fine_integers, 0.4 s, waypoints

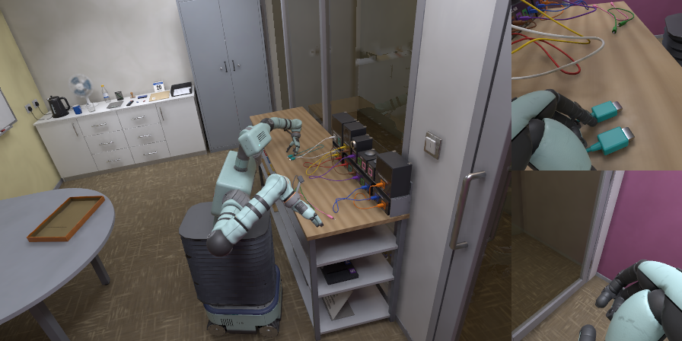R 471 -402 243, 46 24 -85, 47 -88 0, 13, tips 14 21 90, 14 57 91, 5 37 62. L 333 595 16, -53 -29 -80, -60 79 11, 49, tips 13 3 104, 13 -82 106, 5 -37 62. Base. Camera 451 -1340 1013, -17 86 -49, 98 11 -13
47141,-40199,24270,-28183,-7116,-7949,1309,1434,2133,9015,1420,5736,9141,537,3669,6235,33267,59541,1579,8353,-23558,1287,4942,1264,287,10406,1251,-8176,10577,476,-3653,6199,0,0,0

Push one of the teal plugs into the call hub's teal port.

47161,-40190,24253,-28170,-7108,-7937,1295,1399,2151,9023,1405,5780,9122,537,3682,6179,33416,58507,1607,8366,-23552,1305,4909,1281,268,10429,1250,-8176,10477,474,-3658,6144,-21,-3,-6
